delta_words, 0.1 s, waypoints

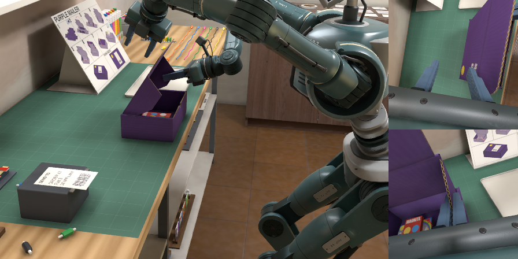R -72 493 1506, -93 31 19, 21 4 98, 2. L -144 354 1340, -34 81 47, 87 46 -17, 52. Base. Camera 615, 1 41 91, 100 -3 0

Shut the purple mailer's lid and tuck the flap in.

R left 1 up 1 away 1 tipaway 0 close 2 L right 23 down 2 away 81 tipnear 1 tipright 2 B500500500
